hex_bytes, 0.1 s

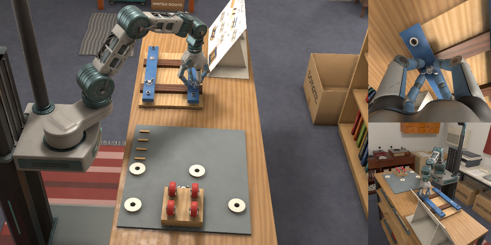R 69 1236 1652, 0 100 0, -34 0 94, 38, tips 0 -29 157, 27 0 157, 0 28 157, -28 0 157. Base. Camera 1308, 2 67 75, 100 -2 0

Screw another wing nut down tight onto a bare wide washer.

800800800800800800D0C8008108007EE8008008007ED800812800800800800800
